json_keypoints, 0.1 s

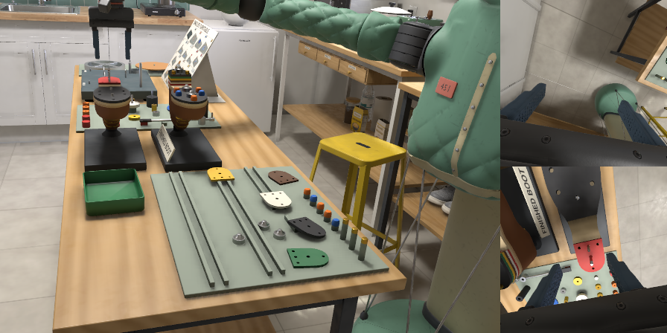R 865 -549 1055, 1 0 -100, 99 -16 0, 67. L 564 562 1157, 0 0 -100, 0 -100 0, 110. Base. Camera 1142 788 1306, -44 -81 -39, -89 45 7
{"right": {"points": [863.9, -548.7, 1174.8, 821.3, -541.9, 1054.5, 907.7, -555.5, 1055.0]}, "left": {"points": [564.0, 561.9, 1276.9, 563.8, 496.9, 1156.9, 563.9, 626.9, 1156.9]}, "base": [0.0, 0.0, 0.000]}

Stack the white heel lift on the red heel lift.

{"right": {"points": [839.6, -498.6, 1186.5, 796.8, -491.8, 1066.4, 883.2, -505.4, 1066.7]}, "left": {"points": [564.1, 562.1, 1276.8, 563.8, 496.8, 1157.0, 563.9, 626.8, 1156.7]}}
